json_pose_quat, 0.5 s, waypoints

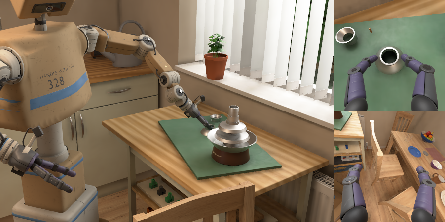R 359 -422 261, 82 28 -50, 46 -84 28, 126, tips 0 -74 146, 0 74 147. L 511 518 52, 61 36 -71, 51 -86 0, 55, tips 0 36 146, 0 -36 147. Base. Camera 857 -1149 776, -29 89 -36, 95 32 1
{"right": {"position": [0.359, -0.422, 0.261], "rotation": [0.001, -0.819, -0.283, -0.499], "gripper": 0.126, "thumb": [0.000, -0.074, 0.146], "index": [0.000, 0.074, 0.147]}, "left": {"position": [0.511, 0.518, 0.052], "rotation": [0.100, -0.892, -0.243, -0.367], "gripper": 0.055, "thumb": [0.000, 0.036, 0.146], "index": [0.000, -0.036, 0.147]}, "base": [0.000, 0.000, 0.000]}

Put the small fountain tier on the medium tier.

{"left": {"position": [0.516, 0.519, 0.047], "rotation": [0.099, -0.892, -0.243, -0.368], "gripper": 0.028, "thumb": [0.000, 0.025, 0.146], "index": [0.000, -0.025, 0.147]}}
